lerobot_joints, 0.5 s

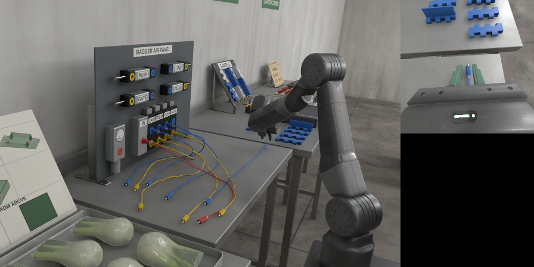R joints 34 33 89 -56 43 92, 462 -465 54, 3 -70 -71, -100 -4 0, 24. Torso joints 295. Base. Camera 52 1123 538, 40 -87 -29, -90 -43 6
{"j1.pos": 33.7, "j2.pos": 33.0, "j3.pos": 89.2, "j4.pos": -56.2, "j5.pos": 43.3, "j6.pos": 92.1, "grip.pos": 22, "t1.pos": 295.0, "forward.pos": 0.0, "left.pos": 0.0, "turn_left.pos": 0.0}

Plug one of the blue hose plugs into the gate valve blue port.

{"j1.pos": 33.6, "j2.pos": 34.5, "j3.pos": 89.0, "j4.pos": -57.7, "j5.pos": 44.3, "j6.pos": 95.2, "grip.pos": 22, "t1.pos": 295.0, "forward.pos": -0.1, "left.pos": 0.0, "turn_left.pos": 0.0}
